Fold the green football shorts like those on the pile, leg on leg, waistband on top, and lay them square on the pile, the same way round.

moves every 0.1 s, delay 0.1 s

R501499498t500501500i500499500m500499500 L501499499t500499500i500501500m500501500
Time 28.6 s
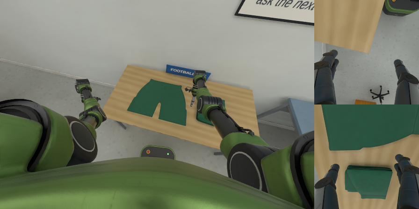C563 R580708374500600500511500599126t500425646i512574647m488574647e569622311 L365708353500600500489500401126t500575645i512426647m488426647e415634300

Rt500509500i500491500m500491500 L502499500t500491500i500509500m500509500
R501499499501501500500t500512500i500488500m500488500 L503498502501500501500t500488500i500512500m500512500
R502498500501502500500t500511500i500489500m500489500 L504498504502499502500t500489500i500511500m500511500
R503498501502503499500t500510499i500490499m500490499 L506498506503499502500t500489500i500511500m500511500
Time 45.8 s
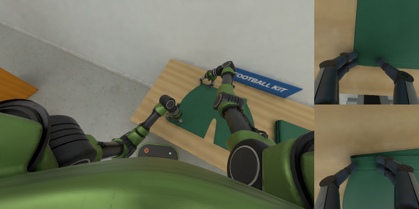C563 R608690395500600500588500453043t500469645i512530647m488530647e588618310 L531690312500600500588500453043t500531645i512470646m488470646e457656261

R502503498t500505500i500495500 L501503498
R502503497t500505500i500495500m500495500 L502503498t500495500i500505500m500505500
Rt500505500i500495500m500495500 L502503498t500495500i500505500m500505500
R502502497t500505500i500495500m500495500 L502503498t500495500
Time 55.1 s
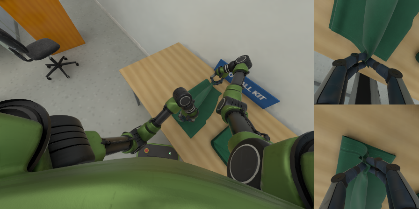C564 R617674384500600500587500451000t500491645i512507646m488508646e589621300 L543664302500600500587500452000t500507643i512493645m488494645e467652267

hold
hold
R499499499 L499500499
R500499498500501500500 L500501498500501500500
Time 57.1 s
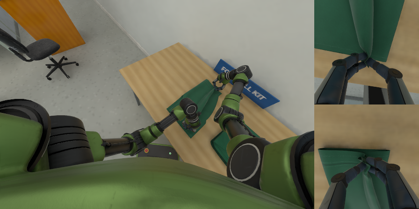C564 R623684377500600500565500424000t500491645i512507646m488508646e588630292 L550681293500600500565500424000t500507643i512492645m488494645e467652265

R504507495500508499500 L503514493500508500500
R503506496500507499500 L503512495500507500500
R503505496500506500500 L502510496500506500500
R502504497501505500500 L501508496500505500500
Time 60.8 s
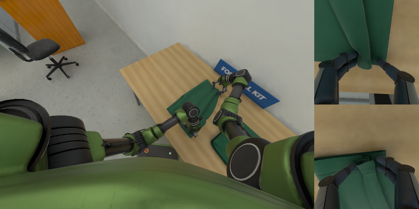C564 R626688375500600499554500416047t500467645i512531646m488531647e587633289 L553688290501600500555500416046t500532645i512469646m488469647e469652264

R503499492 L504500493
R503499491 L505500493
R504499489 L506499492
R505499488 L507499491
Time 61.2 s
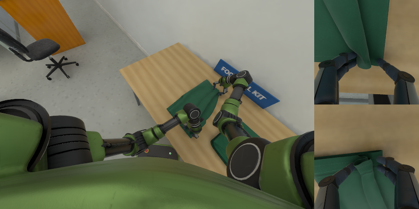C564 R627688372500600500554500416047t500467645i512531646m488531647e587634287 L555689288501600500555500416046t500532645i512469646m488469647e469651264

R506498488 L507499490
R506499488 L507499490
R505499488t500501500 L506499490
R505499489 L506499490
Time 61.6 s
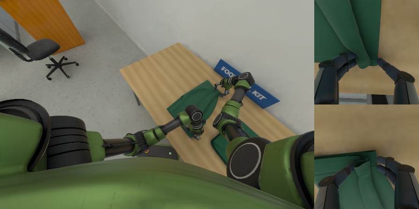C564 R629688369500600500554500416047t500467645i512531646m488531647e587635285 L557689285501600500554500416046t500532645i512469646m488469647e470651263

R504498489 L506500490
R505498489 L506500491
R505499489 L506499491
R505499489 L506499491
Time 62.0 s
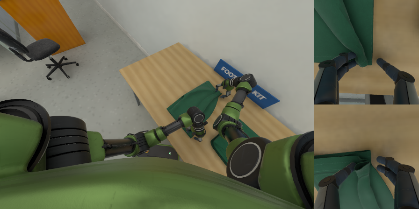C564 R631688366500600500554500416046t500468645i512531646m488531647e588637282 L559689282501600500555500416046t500532645i512469647m488469647e472651263

R504499489 L506499490
R504498489 L506499490
R504498490 L506499490
R504498491 L506499491
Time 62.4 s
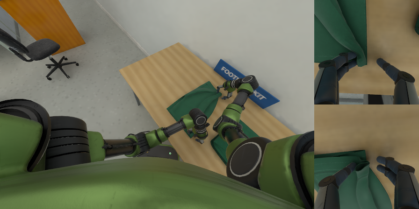C564 R632688363500600500555500416046t500468645i512531646m488531647e588637281 L561689280501600500555500416046t500532645i512469647m488469647e472651262

R504499492 L505500492
R503499493 L504500494
R502499494t500502500 L502500495
L501499497
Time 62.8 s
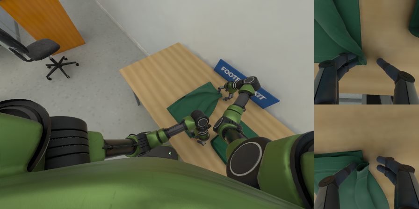C564 R634688360500600500554500416046t500468645i512531646m488531647e588638279 L563689277501600500555499416046t500532645i512469647m488469647e474650262

hold
L500499498
hold
hold
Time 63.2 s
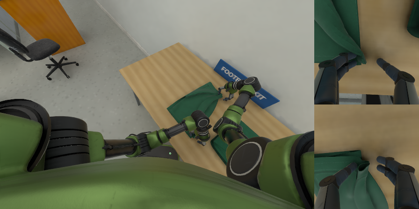C564 R634688360500600499555500416045t500469645i512531646m488531647e588638279 L563689277501600500555499416046t500532645i512469647m488469647e474650262

hold
R499498499t500505500i500496500m500496500
R498498498m500495500
R497497498t500505500i500496500m500495500
R496497498t500505500i500496500m500495500
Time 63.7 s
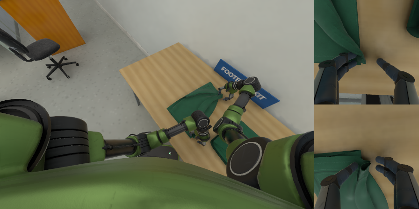C564 R634688360500600499554500416039t500472646i512528646m488528647e588638279 L563689277501600500555499416046t500532645i512469647m488469647e474650262

R494496499t500505500i500496500m500495500
R494497499501499500500t500505500i500496500m500495500
R493497499t500506500i500496500m500495500
R493498500t500506500i500496500m500495500
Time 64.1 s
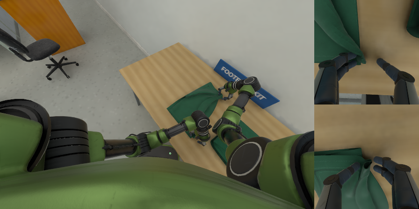C564 R632687360500600500555500416029t500477646i512524646m488522647e587639279 L563689277501600500555499416046t500532645i512469647m488469647e474650262

R492499500t500505500i500496500m500495500
R492500501t500506500i500496500m500495500
R492500501t500506500i500496500m500495500
R493499501t500506500i500496500m500495500
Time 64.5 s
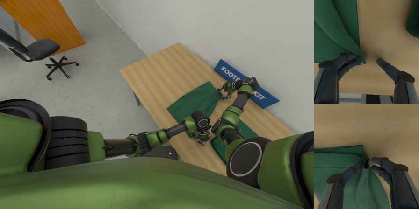C564 R630687360500600500555500417017t500484646i512519646m488517647e586640278 L563689277501600500555499416046t500532645i512469647m488469647e474650262

R495499501t500506500i500496500m500495500
R496499501t500506500i500496500m500495500
R497499502t500506500i500496500m500495500
Rt500506500i500496501m500495500
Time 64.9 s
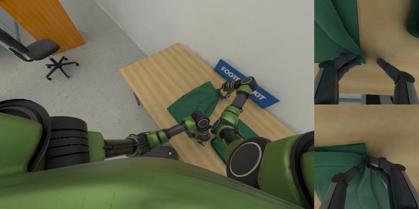C564 R629687361500600500555500417005t500491646i512515646m488511647e585640278 L563689277501600500555499416046t500532645i512469647m488469647e474650262

R498499501t500506500i500496501m500494500
R498499501t500506499i500495500m500494499
Ri500493499m500492499
Rt500503498i500492499m500496498
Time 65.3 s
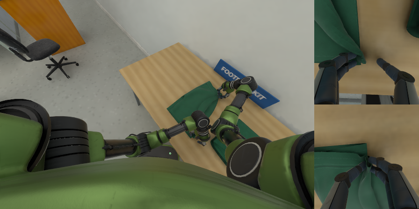C564 R628687361500600500555500417000t500494647i512512648m488510648e585640278 L563689277501600500555499416046t500532645i512469647m488469647e474650262

Rm500496498
Ri500492499
Ri500492499
Rt500503499i500492499
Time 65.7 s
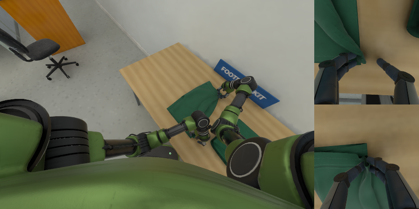C564 R628687361500600500555500417000t500493647i512508648m488509648e585640279 L563689277501600500555499416046t500532645i512469647m488469647e474650262

Rt500515493i500488494m500488495
Rt500526485i500480489m500479490
Rt500535476i500473483m500472484
hold
Rm500473485
hold
R499499500
R499498502
R499498504
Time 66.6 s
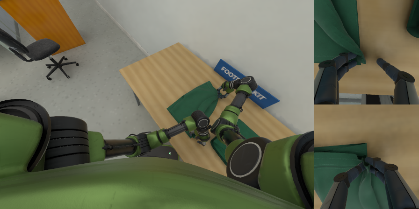C564 R628687362500600500555500417000t500494646i512505647m488508647e585640279 L563689277501600500555499416046t500532645i512469647m488469647e474650262

R499497506
R499497508
R499496510
R500496511500501500500
